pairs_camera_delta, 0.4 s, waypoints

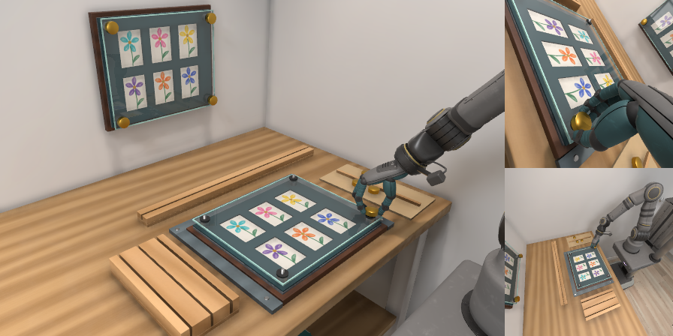R 246 85 858, -2 89 46, -94 -17 29, 19, tips 11 23 104, 20 56 105, 5 54 105. Base. Camera 511, 2 -89 -45

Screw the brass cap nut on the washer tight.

position x=-2 y=+0 z=-1 rotation rx=+0.8 ry=-41.2 rz=-21.0 grip=+5 thumb thumb_x=+0 thumb_y=-3 thumb_z=+0 index index_x=+0 index_y=+3 index_z=+1 middle middle_x=+0 middle_y=+3 middle_z=+0 | base forward=+0 left=+0 turn_left=+0.0
